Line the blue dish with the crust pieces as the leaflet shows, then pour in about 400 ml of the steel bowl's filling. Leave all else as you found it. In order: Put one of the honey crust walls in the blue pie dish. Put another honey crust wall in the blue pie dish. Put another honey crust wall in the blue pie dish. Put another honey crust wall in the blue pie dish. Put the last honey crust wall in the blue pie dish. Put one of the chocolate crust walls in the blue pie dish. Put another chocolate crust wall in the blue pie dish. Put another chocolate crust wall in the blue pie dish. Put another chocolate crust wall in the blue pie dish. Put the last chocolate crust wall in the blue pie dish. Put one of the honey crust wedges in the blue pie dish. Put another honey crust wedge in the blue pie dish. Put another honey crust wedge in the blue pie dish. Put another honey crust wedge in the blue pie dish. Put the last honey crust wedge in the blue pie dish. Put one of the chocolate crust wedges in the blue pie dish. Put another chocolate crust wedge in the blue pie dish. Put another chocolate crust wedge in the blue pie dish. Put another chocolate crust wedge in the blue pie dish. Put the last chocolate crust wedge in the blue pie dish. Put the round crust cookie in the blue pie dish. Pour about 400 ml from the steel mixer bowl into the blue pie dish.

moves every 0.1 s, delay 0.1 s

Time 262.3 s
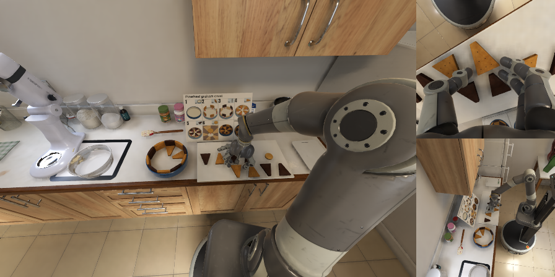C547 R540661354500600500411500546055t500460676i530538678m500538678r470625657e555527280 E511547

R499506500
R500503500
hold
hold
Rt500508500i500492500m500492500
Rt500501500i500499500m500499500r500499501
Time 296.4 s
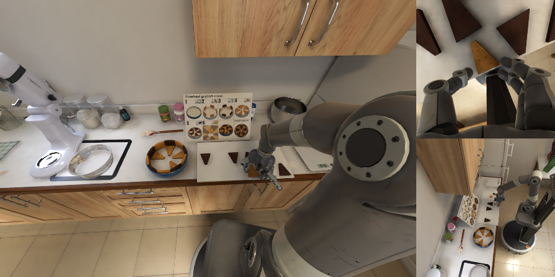C547 R559661339500600500589500454055t500460675i530539678m500539678r470625657e548524268 E511547

R500507500
R500504500
hold
R500500500
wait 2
Rt500508500i500491500m500491500
Rt500501500i500499500m500499500
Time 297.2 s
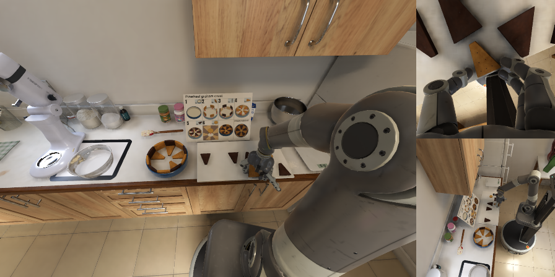C547 R559663339500600500589500454056t500460675i530539678m500539678r470625657e549524270 E511547

Rt500503500i500498500m500498500r500495504
Rt500504500i500495500m500495500r500501500
Ri500495500m500495500r500501499
Rt500504500i500495500m500495500
Rt500504500i500496500m500496500
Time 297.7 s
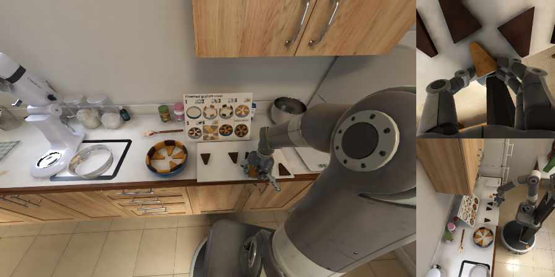C547 R559663339500600500589500454043t500465676i530531678m500532678r470624658e549524270 E511547

Rt500501500i500498500m500499500
Rt500502499i500498499m500498499r500495504
Rr500494505
R500500499500496500500t500503499i500497499m500498499r500494505
R499500499500488500500t500503500r500494505
R498500499500478500500r500494505
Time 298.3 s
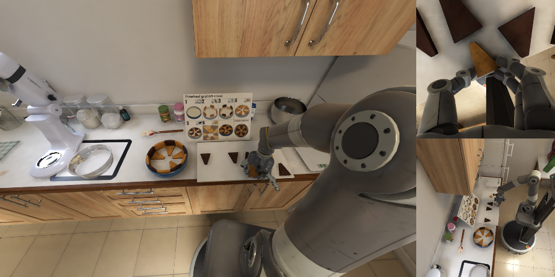C547 R559663339500600500590500456037t500467675i530530678m500528677r470619661e549524270 E511547

R498501499500469500500m500499500r500494505
R497501500500464500500t500502500r500495504
R496501502500462500500
R496501504500462500500r500499501
R495501505500462500500
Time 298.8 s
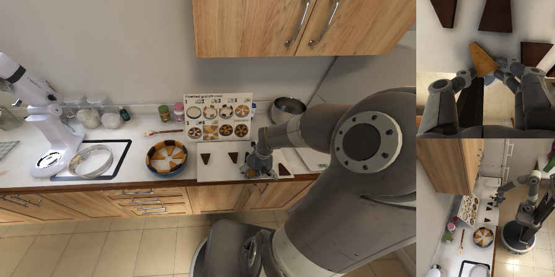C547 R558663339500600500599500514036t500468676i530529678m500528677r470612667e549524270 E511547

R494500506500461500500
R492500507500461500500r500502498
R490501507500461500500
R489501508500461500500
R488501509500462500500r500498501e506502508
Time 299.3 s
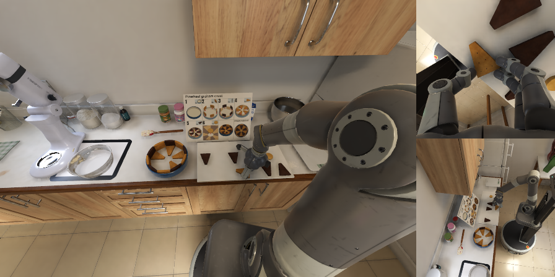C547 R554663343500600500562500578036t500468676i530529678m500528677r470613666e550525272 E511547

R487501508500462500500
R485501506500461500500
R482501504500461500500
R481501502500462500500
R481501498500462500500
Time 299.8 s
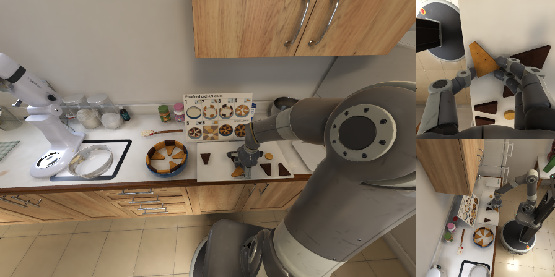C547 R546663347500600500491500600036t500468676i530529678m500528677r470611667e551526276 E511547

R480501495500462500500
R479501493500462500500
R481501492500467500500
R484501493499475500500
R489501494499483501500
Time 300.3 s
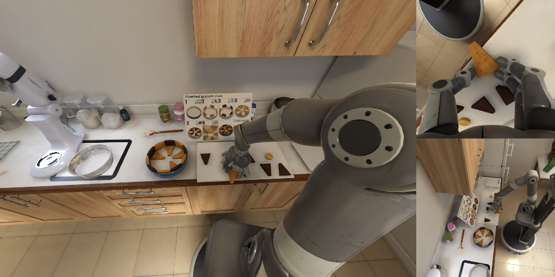C547 R535663344500600501428500569036t500468676i530529678m500528677r470611667e550525275 E511547

R494501496500490501500
R497501498500496500500
R499501499
hold
hold
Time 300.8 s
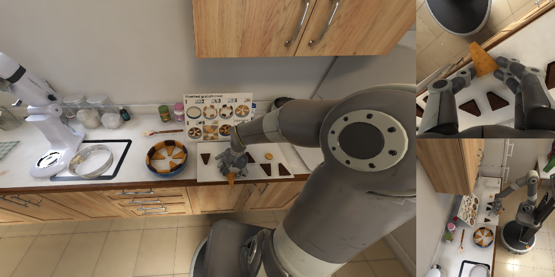C547 R532663343500600500416500555036t500468676i530529678m500528677r470611667e549525274 E511547

R500500499t500501500i500499500
R500499499t500499500i500499500m500499500
R500496499t500498500i500502500m500502500
R500493499500499500500t500497500i500503500m500503500
R500492497500496500500i500504500m500505500r500503498
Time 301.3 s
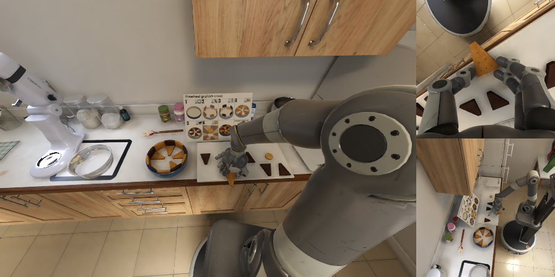C547 R532662342500600500416500555038t500467676i530530678m500528677r470611667e549525273 E511547

R500494493501491500500r500508494
R498497485501481500500r500510492
R496499479501473500500r500509493
R496503476501470499500r500506495
R497506478501473499500m500501500r500504497
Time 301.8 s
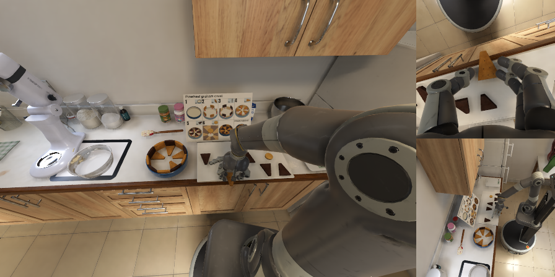C547 R530660335500600502403500524044t500465676i530533678m500533678r470621659e544523264 E511547

R498509487501483500500
R500511495
R500509500
R500505500500500500500
hold
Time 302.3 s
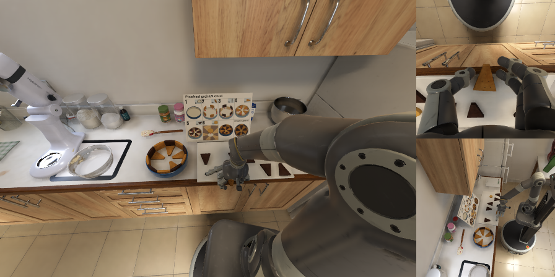C547 R530665330500600503400500503045t500465676i530533678m500533678r470624657e542523262 E511547

hold
hold
Rt500504500i500496500m500497500
Rt500512500i500488500m500489500
Rt500512500i500488500
Rt500512500i500488500m500489500
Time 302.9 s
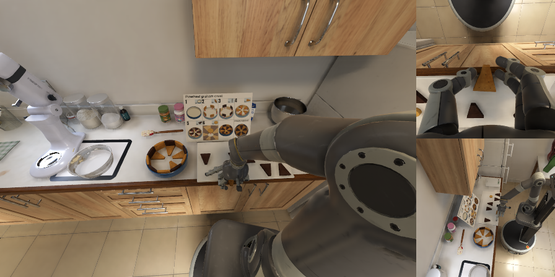C547 R530665330500600503400500503033t500471676i530527678m500528678r470624657e542523262 E511547

Rt500505500i500495500m500496500
Rt500501500i500500499m500501500
Rt500504498i500498499m500496499r500497502
Rt500509496i500495498m500492497r500493506
Rt500512495i500492497m500489496r500493506
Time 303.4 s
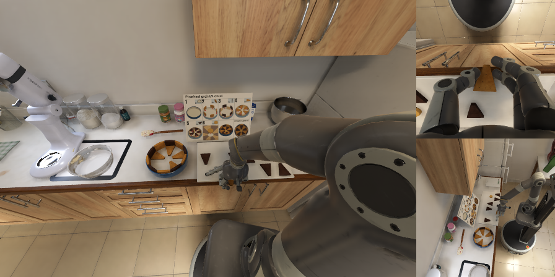C547 R530665330500600503400500503024t500477676i530519677m500524678r470622659e542523262 E511547

R500497500t500510496i500494498r500492506
R500493500t500510497i500496499m500488497r500492506
R500487500m500487496r500492506
R500483500r500492505
R500481500i500499500m500486496r500492505
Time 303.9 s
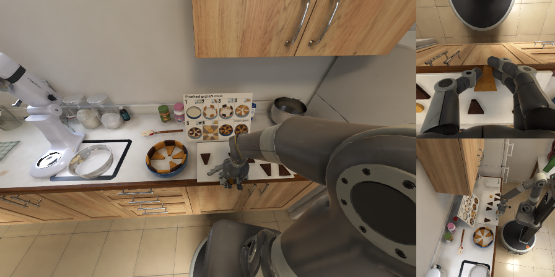C547 R530661330500600503400500503021t500480675i530512675m500525678r470611668e541523259 E511547

R500483500i500499500m500485496r500492505
R500490500r500492505
R500497500
hold
hold
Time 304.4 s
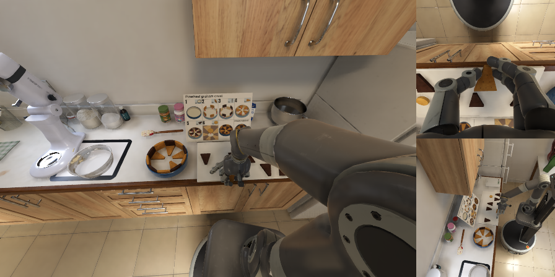C547 R530655330500600503400500503021t500480675i530511675m500525679r470600675e537523252 E511547

Rt500509497i500499500m500485495r500504497
Rr500508495
hold
Rr500508495
Rr500508495
